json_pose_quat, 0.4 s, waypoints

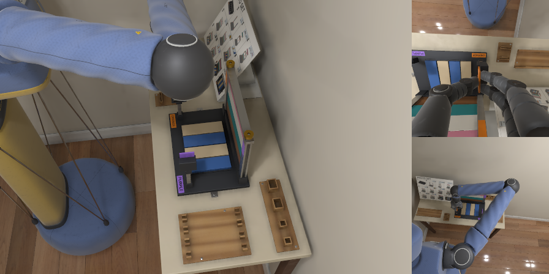R 563 -142 1095, 9 5 -99, 11 99 6, 0, tips 0 -13 176, 15 8 178, -15 9 178. Base. Camera 455 -1075 2066, 13 57 -81, 97 -22 0
{"arm": {"position": [0.563, -0.142, 1.095], "rotation": [0.043, 0.055, 0.997, 0.030], "gripper": 0.000, "thumb": [0.000, -0.013, 0.176], "index": [0.015, 0.008, 0.178], "middle": [-0.015, 0.009, 0.178]}, "base": [0.000, 0.000, 0.000]}

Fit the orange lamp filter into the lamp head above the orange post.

{"arm": {"position": [0.570, -0.141, 1.087], "rotation": [0.003, 0.056, 0.998, 0.033], "thumb": [0.000, -0.002, 0.171], "index": [0.015, -0.003, 0.174], "middle": [-0.015, 0.001, 0.174]}}
